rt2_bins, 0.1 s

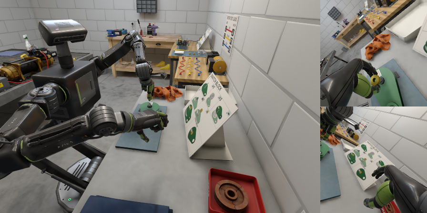R 521 -277 183, 32 32 -89, 62 65 45, 70, tips 15 5 125, 24 89 125, 6 89 125, -10 40 66, -21 39 59. L 424 111 124, 0 0 -100, 4 -100 0, 26, tips 15 -25 124, 24 -66 125, 6 -67 125, -10 -43 56, -22 -42 51. Base. Camera 609 -768 575, -12 86 -50, 99 15 2

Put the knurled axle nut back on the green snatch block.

0 128 128 128 128 128 128 69 128 128 128 128 128 128 128 128 128 128 128 128 128 128 128 126 132 128 128 129 137 224 128 128 128 128 128 128 128 128 128 128 128 128 128 128 128 128 128 128
